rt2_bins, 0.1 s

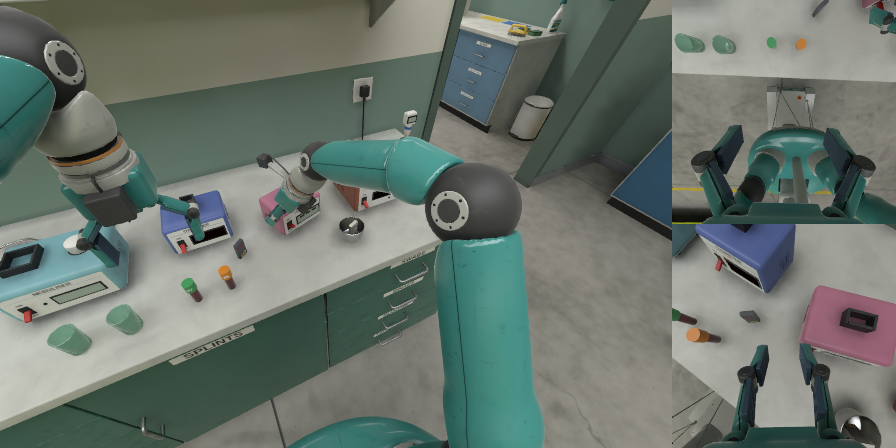R 642 -119 135, 45 33 -83, 59 -80 0, 40. L 462 82 312, 0 0 -100, 0 -100 0, 96. Camera 133 -35 615, 62 -30 -72, -43 -90 0

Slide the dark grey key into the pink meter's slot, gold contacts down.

0 132 146 127 128 128 131 149 128 128 128 128 128 128 0
